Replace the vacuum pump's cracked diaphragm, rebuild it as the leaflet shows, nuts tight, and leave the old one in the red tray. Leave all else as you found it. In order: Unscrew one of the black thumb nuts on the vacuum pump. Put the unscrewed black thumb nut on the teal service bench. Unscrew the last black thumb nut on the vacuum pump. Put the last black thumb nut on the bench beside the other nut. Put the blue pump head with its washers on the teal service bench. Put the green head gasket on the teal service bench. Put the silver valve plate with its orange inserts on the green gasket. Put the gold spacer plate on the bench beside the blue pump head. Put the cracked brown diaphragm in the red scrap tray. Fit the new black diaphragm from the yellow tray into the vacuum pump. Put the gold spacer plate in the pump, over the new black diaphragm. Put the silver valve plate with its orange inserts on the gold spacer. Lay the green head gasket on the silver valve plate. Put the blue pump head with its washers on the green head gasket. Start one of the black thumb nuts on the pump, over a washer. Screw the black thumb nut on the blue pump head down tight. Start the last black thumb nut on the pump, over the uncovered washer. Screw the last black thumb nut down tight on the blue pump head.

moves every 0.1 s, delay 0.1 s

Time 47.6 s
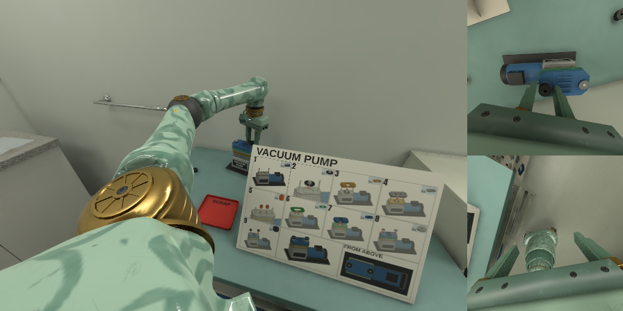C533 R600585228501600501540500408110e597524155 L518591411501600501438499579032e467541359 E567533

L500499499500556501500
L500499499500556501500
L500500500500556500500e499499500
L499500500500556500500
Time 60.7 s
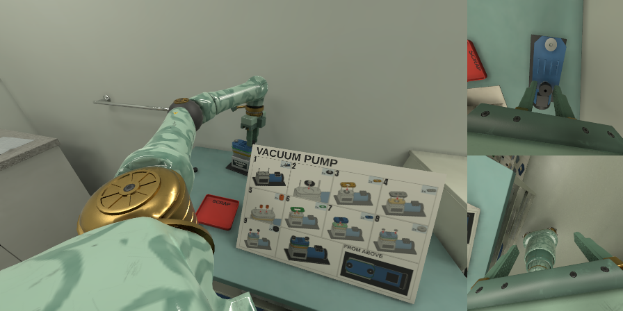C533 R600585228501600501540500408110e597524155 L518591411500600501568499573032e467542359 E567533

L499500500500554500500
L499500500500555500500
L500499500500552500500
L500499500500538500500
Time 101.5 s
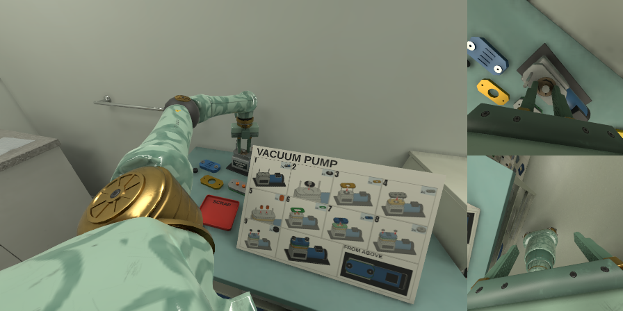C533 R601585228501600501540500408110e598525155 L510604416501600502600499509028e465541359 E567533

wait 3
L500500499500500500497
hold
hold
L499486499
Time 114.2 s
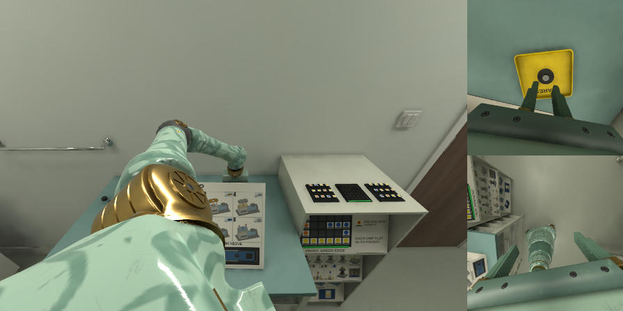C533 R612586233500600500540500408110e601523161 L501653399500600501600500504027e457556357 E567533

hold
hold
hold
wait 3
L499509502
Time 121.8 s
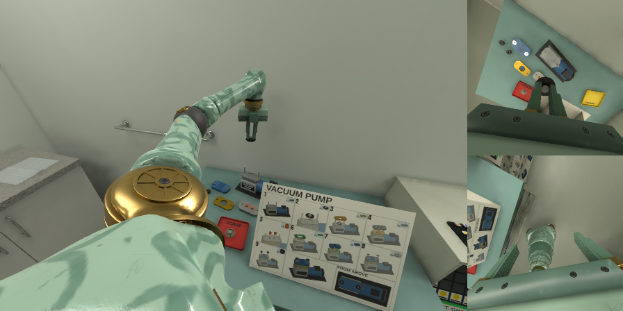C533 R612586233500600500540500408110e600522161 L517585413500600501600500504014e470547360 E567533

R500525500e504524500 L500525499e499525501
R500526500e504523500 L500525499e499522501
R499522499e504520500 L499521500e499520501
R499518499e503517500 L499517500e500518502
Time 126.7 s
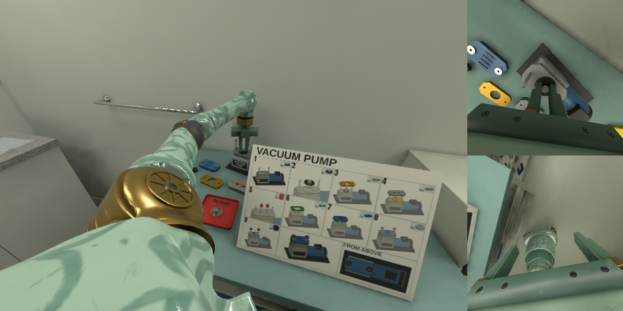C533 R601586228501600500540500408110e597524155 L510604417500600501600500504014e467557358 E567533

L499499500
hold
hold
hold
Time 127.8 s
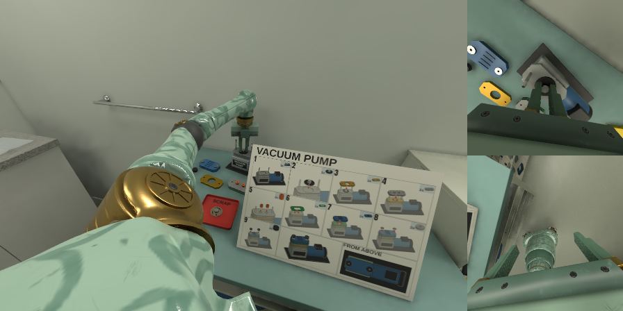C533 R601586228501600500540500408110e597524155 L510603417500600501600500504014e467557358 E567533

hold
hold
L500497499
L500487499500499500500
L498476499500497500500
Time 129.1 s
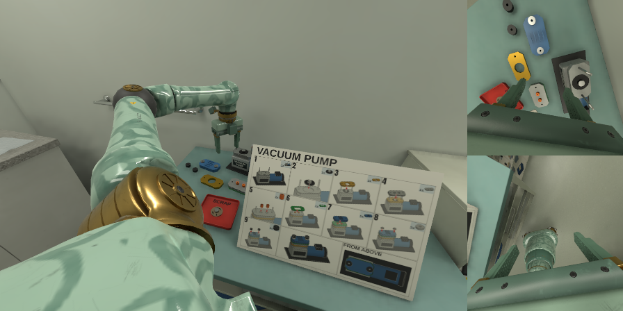C533 R601586228500600500540500408110e597524156 L491595401499600503581499559075e439531350 E567533

L471545477499476499500
L476540480499482499500
L484531487500488500500
L491522493500494500500
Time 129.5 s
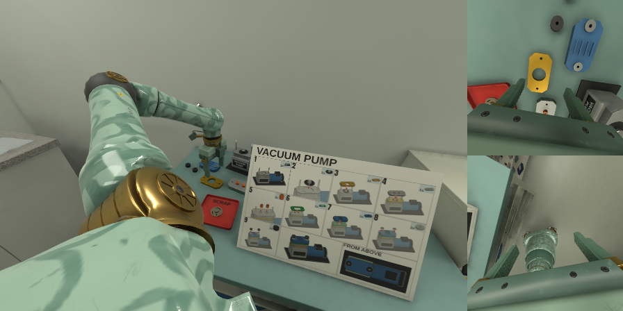C533 R601586228500600500540500408110e597524155 L479614391501600502554498584077e433525345 E567533

L496512497
hold
hold
hold
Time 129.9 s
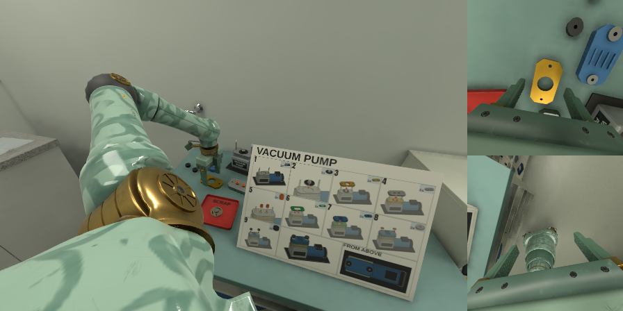C533 R601586228501600500540500408110e597524155 L476621389501600502549498587077e434526345 E567533

hold
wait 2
L501505499
L503511498
L502512499
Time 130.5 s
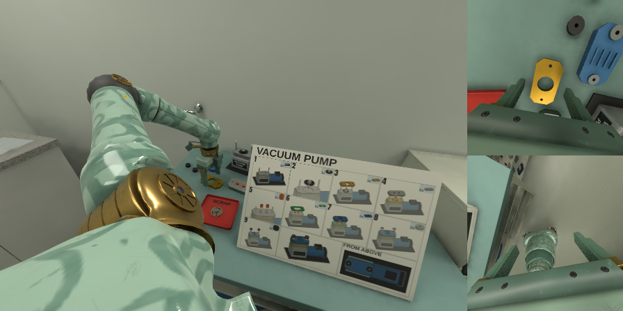C533 R601586228501600500540500408110e597524156 L477622389500600501549499587077e434526346 E567533

L500509500
L499505500
hold
L500500499
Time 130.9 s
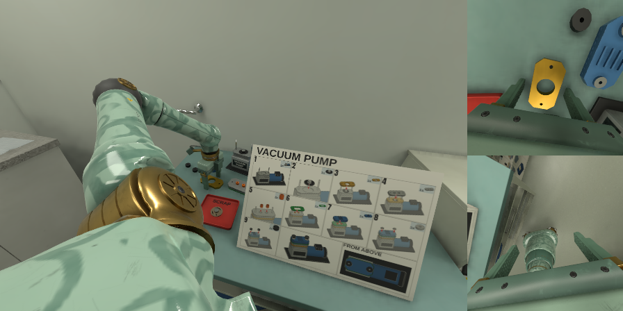C533 R601586228501600500540500408110e597524155 L477626389500600501549498587077e435528347 E567533

L500500499500500500466
hold
L500499500
hold
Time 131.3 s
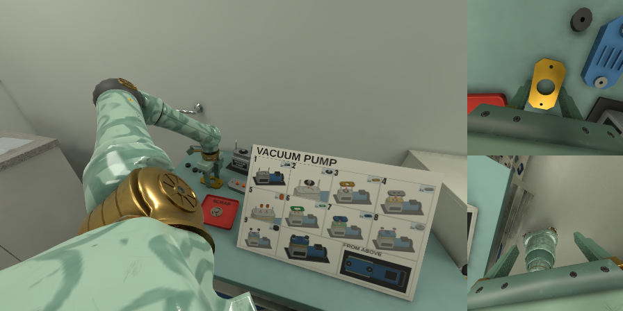C533 R601586228501600500540500408110e597524155 L477626389500600501549499587052e435528347 E567533

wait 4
L500489500
L501478501
L508471504
L515468508
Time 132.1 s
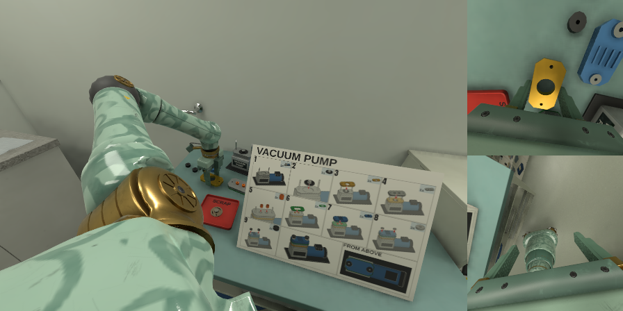C533 R601586228501600500540500408110e597524155 L477621389501600502549498587052e434526346 E567533

L522466512
L527465514500501500500
L529464515e512512510
L528465515e513517511
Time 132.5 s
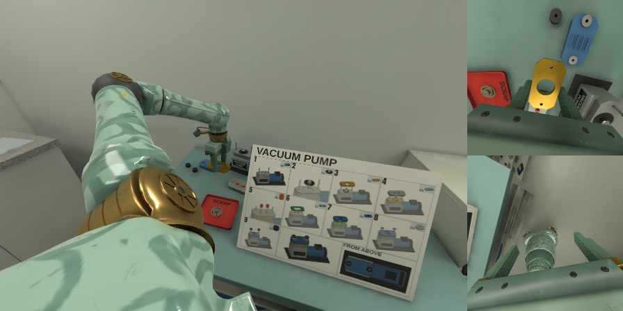C533 R601586228501600500540500408110e597524155 L486607394500600501550499587052e436526347 E567533

L527467514
L525470513500501500500
L519477510
L512485507
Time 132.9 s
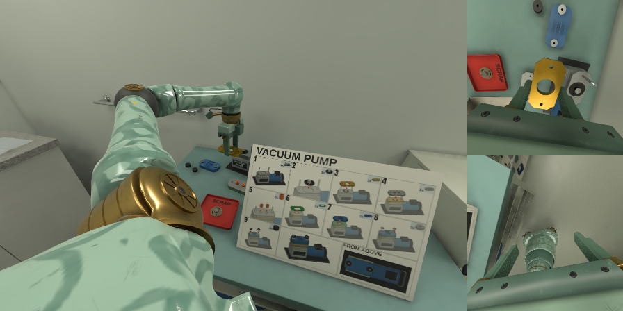C533 R601585228501600500540500408110e597524155 L498592400500600501550499586052e443534352 E567533

L506492503
hold
L500499500
hold
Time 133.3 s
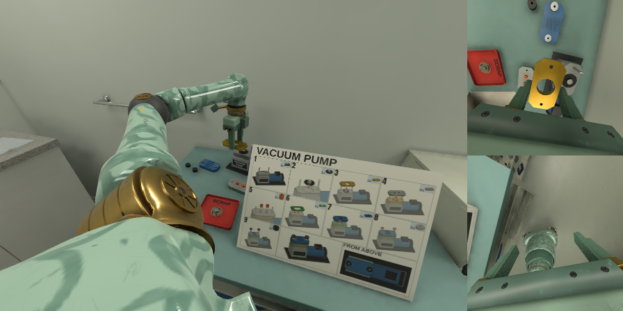C533 R601585228501600500540500408110e597524155 L501588402500600501551499586052e446538354 E567533

hold
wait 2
L506499509
L513500520501499500500
L518502528
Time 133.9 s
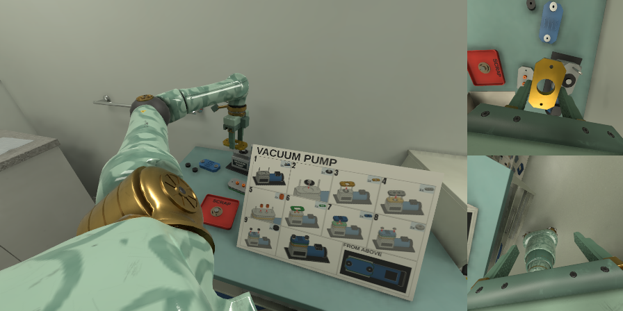C533 R601585228501600500540500408110e597524156 L503587405501600501551499586052e452546357 E567533

L520502530501499500500
L517503521501499500500
L510503511
L503502505
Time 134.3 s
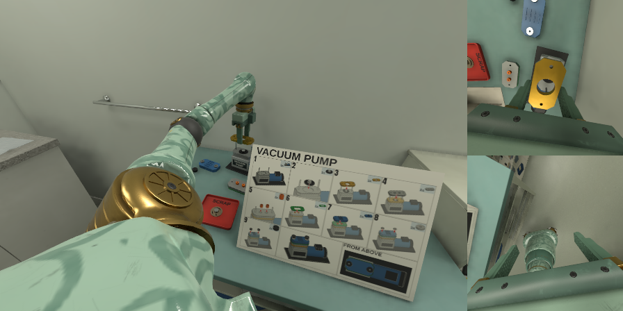C533 R600586228501600500540500408110e597524155 L510589414501600501549499587052e467555358 E567533

hold
hold
hold
L500499500
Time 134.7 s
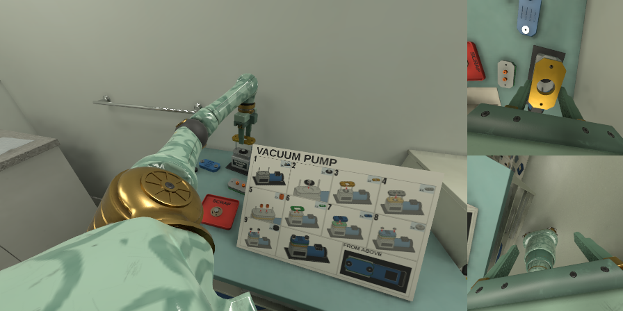C533 R601585228501600500540500408110e597524155 L511589416501600502549498587052e470556359 E567533

L500500500
L500502500
L500504500
L500505500
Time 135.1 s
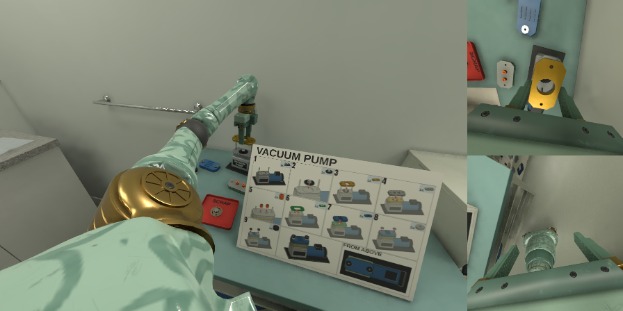C533 R601585228501600500540500408110e597524155 L511590416501600502549498587052e470556359 E567533

L500505500
L499504500
L499504499
hold
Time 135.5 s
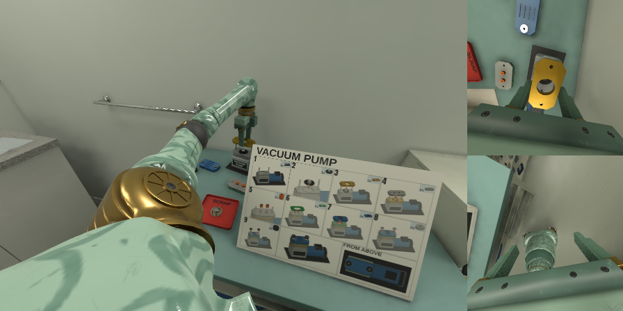C533 R601585228501600500540500408110e597524155 L511593416501600502549498587052e469557359 E567533

hold
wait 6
L500499500
hold
L500502500
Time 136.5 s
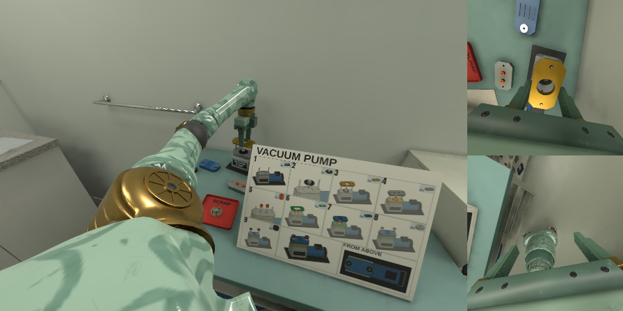C533 R601585228501600500540500408110e597524155 L511593416501600502549498587052e469557359 E567533

L500504499
L500505499
L499505500
L499505500
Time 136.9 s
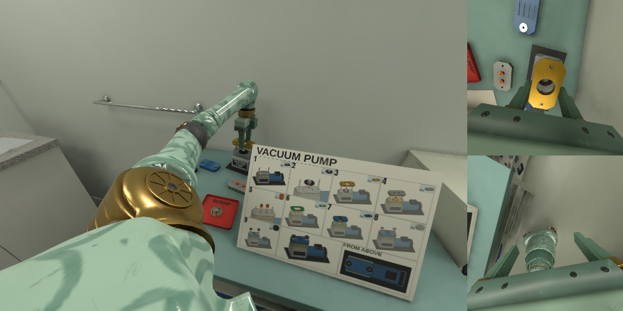C533 R601585228501600500540500408110e597524155 L511595416501600502549498587052e469558358 E567533

L500505500
L500505499
L499505499
L499504500
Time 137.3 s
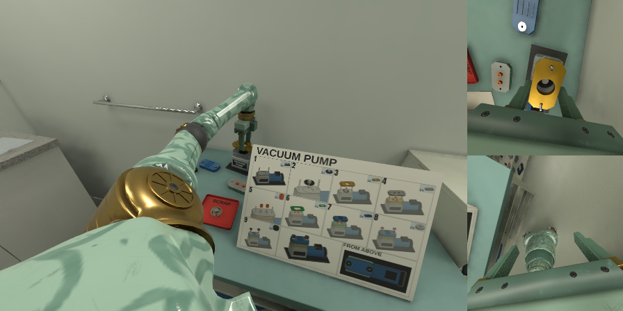C533 R601585228501600500540500408110e597524155 L511598416501600502549498587052e469559358 E567533

L500504500
L500505500
L499505499
L499505499
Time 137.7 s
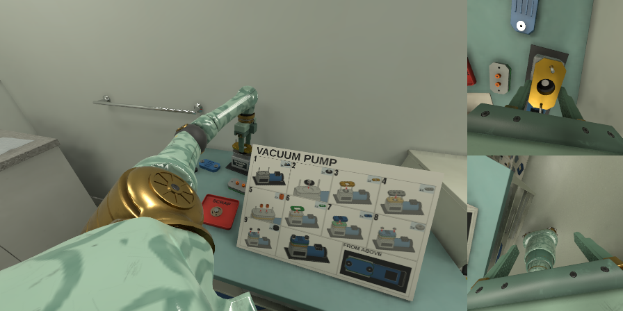C533 R601585228501600500540500408110e597524155 L511600416501600502549498587052e469559358 E567533

L500504500
L500504500
L500505499
L499505499
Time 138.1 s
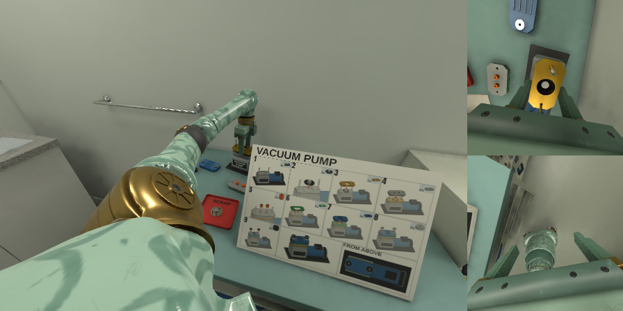C533 R601585228501600500540500408110e597524155 L511602416501600502549498587052e468560358 E567533

hold
hold
hold
L500500500500500500526
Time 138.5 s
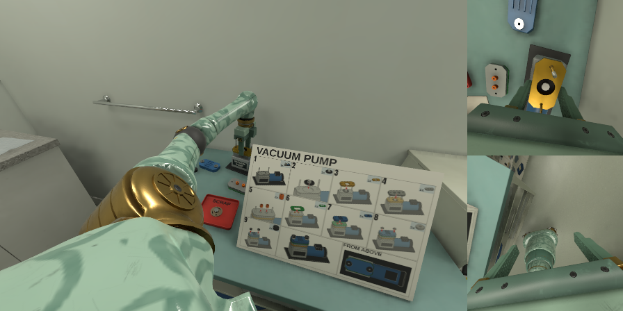C533 R601585228501600500540500408110e597524155 L511604416501600502549498587052e468561358 E567533

hold
hold
hold
L499494499
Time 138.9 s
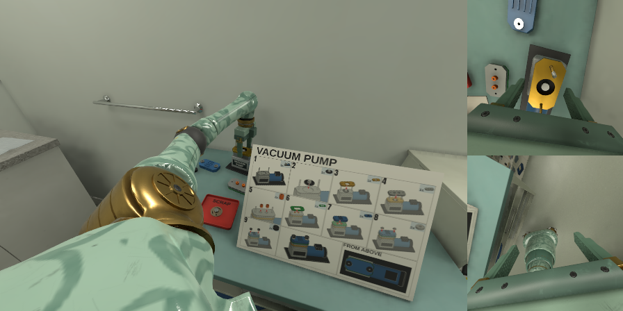C533 R601585228501600500540500408110e597524155 L511604416501600502549498587078e468561358 E567533

L500482499
L500470498
L499460492
L497460482
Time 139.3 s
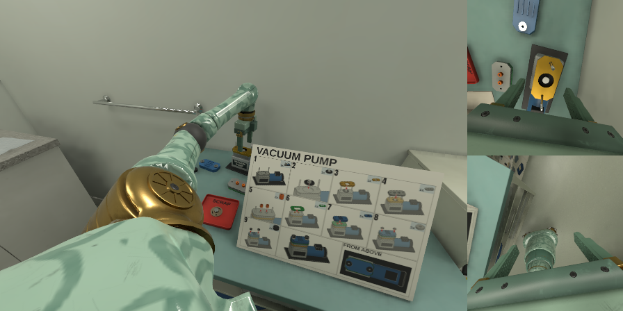C533 R601586228501600500540500408110e597524155 L511595415501600502549498587078e468558358 E567533

L495470468
L493487455
L492506449
L493524451
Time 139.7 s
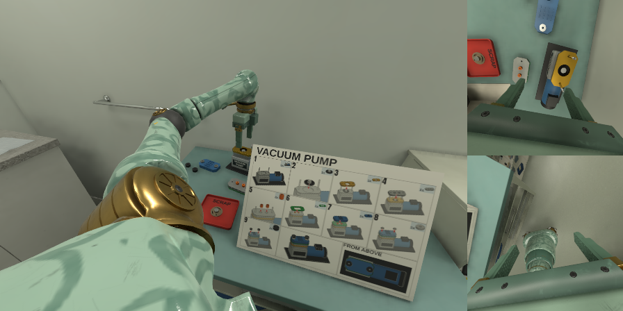C533 R601585228500600500540500408110e597524155 L509585400501600503549497587078e455548357 E567533

L495542461498500500500
L496553472
L496556478
L496549483
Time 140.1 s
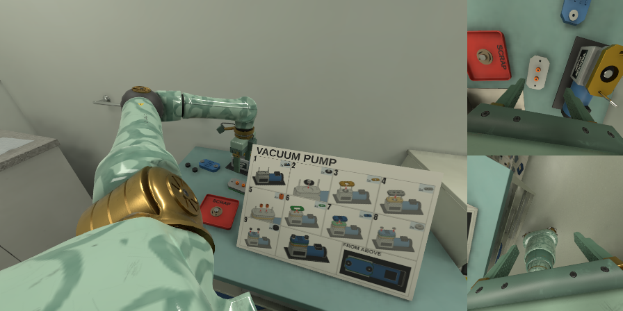C533 R601586228500600500540500408110e597524155 L507608384500600502549498587078e444534353 E567533

L497536489
L499523494
L500510498
hold
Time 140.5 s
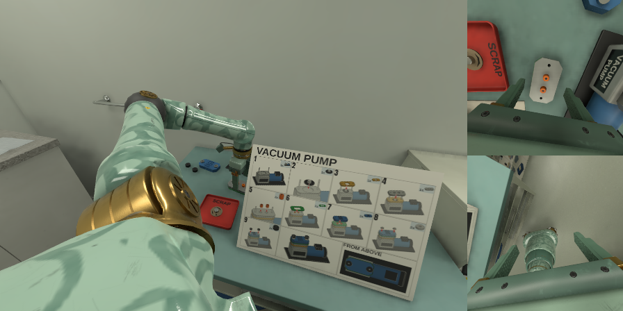C533 R601585228501600500540500408110e597524155 L507619381500600501549499587078e445537353 E567533

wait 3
L500500500
hold
hold
L500505498500499500500
L501511497
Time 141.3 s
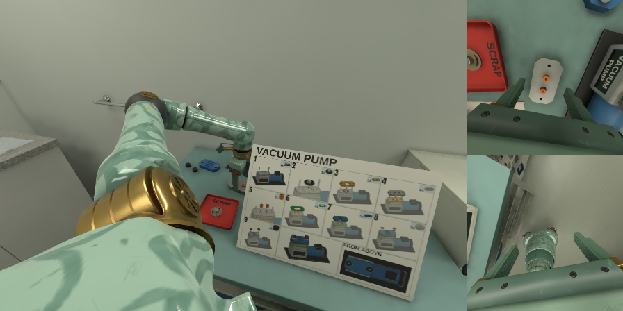C533 R601585228501600500540500408110e597524155 L507619381500600502549498587078e445537354 E567533

L501513498
L501511499
L500506499
hold
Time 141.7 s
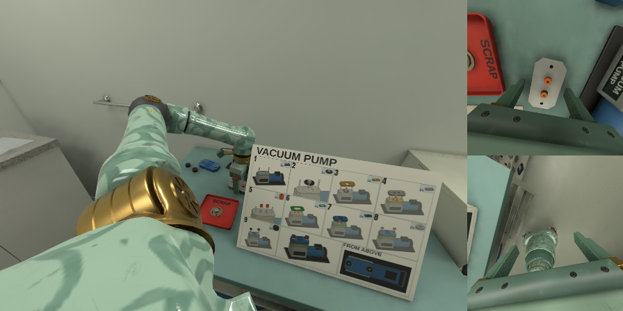C533 R601585228501600500540500408110e597524155 L507624381500600501548499588078e446540354 E567533

hold
L500499500500500500469
hold
hold
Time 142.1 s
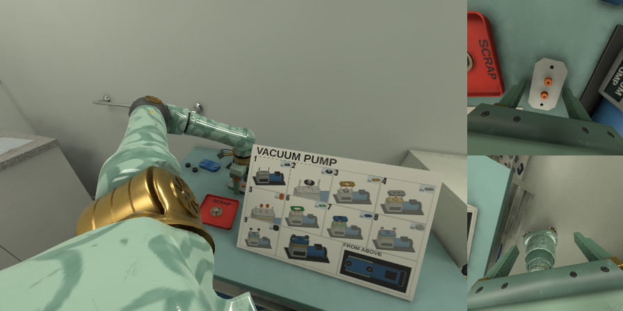C533 R601585228501600500540500408110e597524155 L507624381500600502548499588056e446540354 E567533

hold
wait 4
L500491500
L499481501
L498474505
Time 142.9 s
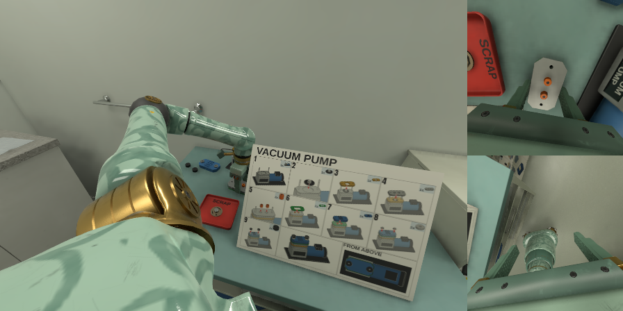C533 R601585228501600500540500408110e597524155 L508623381500600501548499588055e446539354 E567533

L498471509
L496471514e496496498
L495472518
L494472520
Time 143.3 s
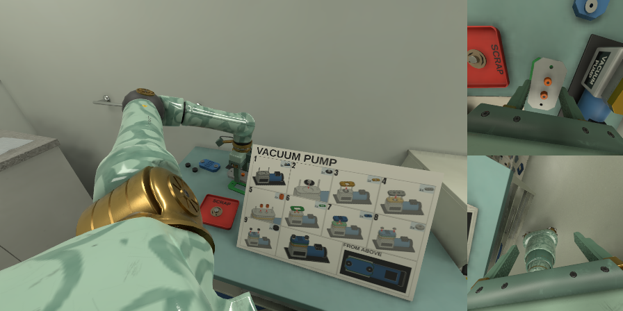C533 R601586228501600500540500408110e597524155 L506611385500600501548499588055e444535353 E567533

L494473520
L495473520500501500500
L495473519
L495474518
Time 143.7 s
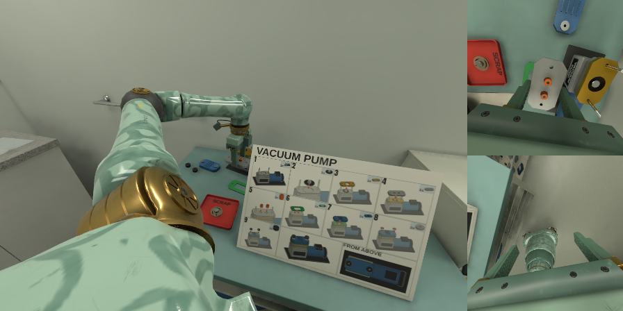C533 R601586228501600500540500408110e597524155 L504598394501600501549499587055e444535353 E567533

L495476517
L496481513
L497487509
L498493505
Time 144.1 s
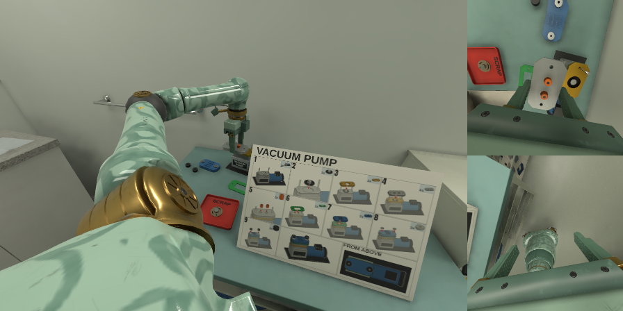C533 R601586228501600500540500408110e597524155 L502590401501600501549499587055e446537354 E567533

L499497501
hold
L500499499
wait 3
L505499507
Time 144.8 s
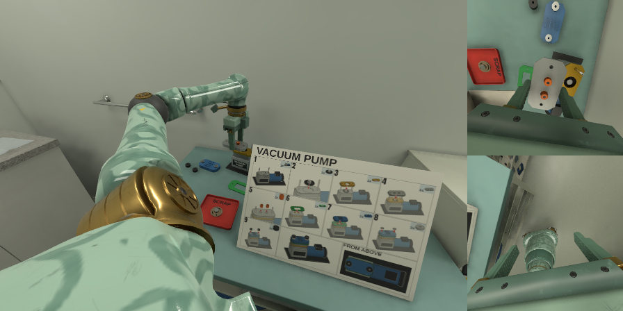C533 R601586228501600500540500408110e597524155 L502588402501600501549499587055e446538354 E567533

L510499514501500500500
L513501521
L515501524
L515501522
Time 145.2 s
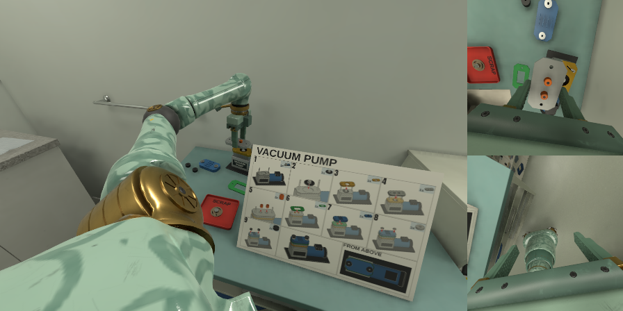C533 R601586228501600500540500408110e597524155 L505588407501600501549499587055e454548357 E567533

L514500518
L510501512
L505503507
L501502503
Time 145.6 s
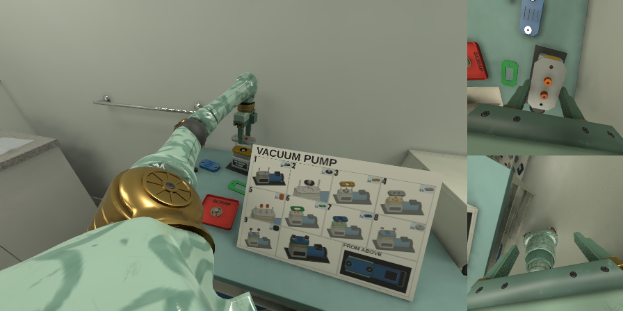C533 R601586228501600500540500408110e597524155 L511589416500600501549499587055e470556359 E567533

L500500501
hold
hold
L500500500
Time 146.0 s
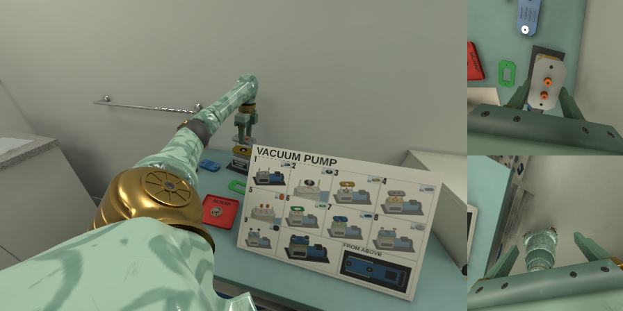C533 R601586228501600500540500408110e597524155 L511590416500600502549498587055e471556359 E567533

L500502500
L500504500
L499505500
L499506500
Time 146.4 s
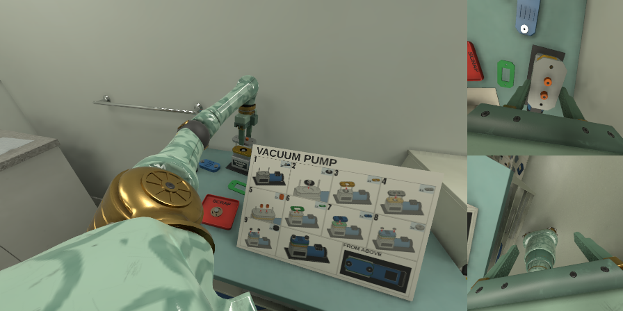C533 R601586228501600500540500408110e597524156 L511591417501600502549498587055e471557359 E567533

L500506500
hold
hold
hold
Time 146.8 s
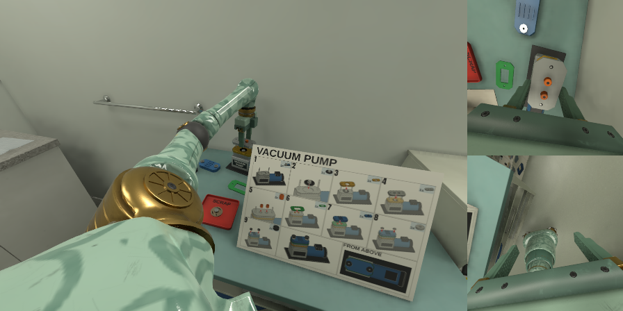C533 R601586228501600500540500408110e597524155 L511593416500600502549498587055e470558358 E567533

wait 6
L500500500
L500503500
L500505500
L500505500
L500499500
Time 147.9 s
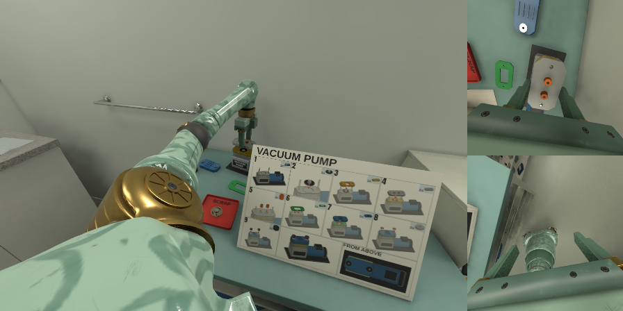C533 R601586228501600501540500408110e597524156 L511594417501600502549498587056e470558359 E567533

hold
hold
hold
hold
hold
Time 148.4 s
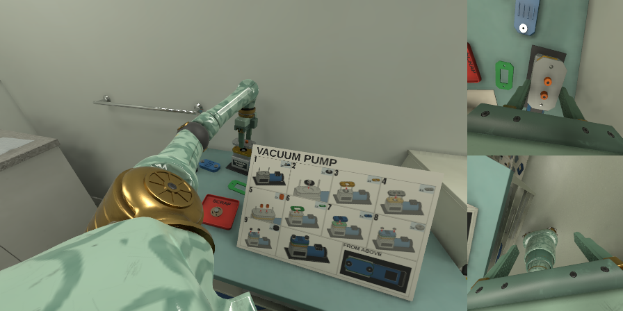C533 R601586228501600500540500408110e597524155 L511594416500600502549498587055e470558358 E567533

hold
L500499499
L500500499
L499502500
L499505500
L499507500
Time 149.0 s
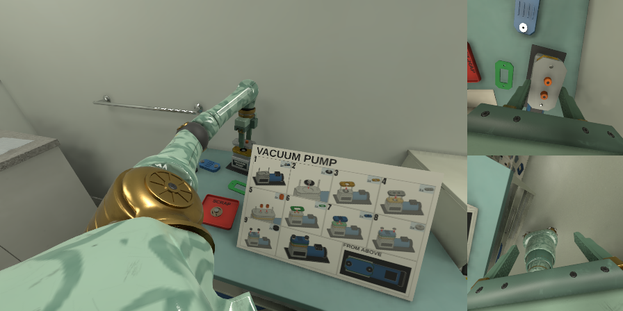C533 R601586228501600500540500408110e597524156 L511594416501600502549498587055e470558359 E567533

L499499500
hold
hold
hold
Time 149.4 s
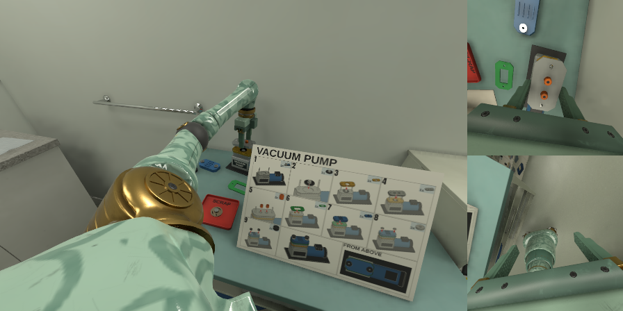C533 R601586228500600500540500408110e597524155 L511594416500600502549498587055e470558358 E567533

hold
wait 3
L500500500
L500502500
L500504500
